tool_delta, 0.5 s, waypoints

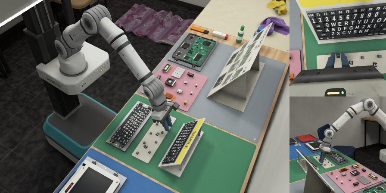R 103 1050 766, 32 93 -19, -50 0 -87, 19. Camera 1085, 0 74 67, 100 1 0

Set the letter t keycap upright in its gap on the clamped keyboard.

R495500513501501500500
